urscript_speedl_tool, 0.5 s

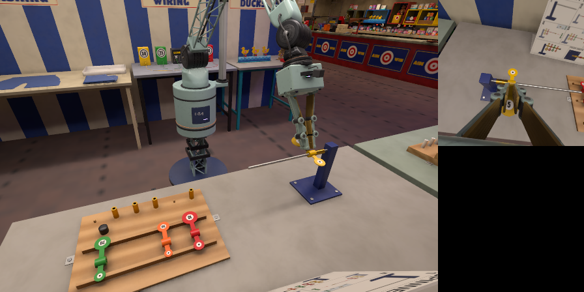R 291 358 624, 16 88 -45, -94 -1 -35, 11. Camera 547, 1 52 86, 100 -1 0

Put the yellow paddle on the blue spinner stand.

speedl(in_tool([-0.001, -0.018, 0.000, 0.00, 0.00, 0.00]), a=5)
rq_move(255)
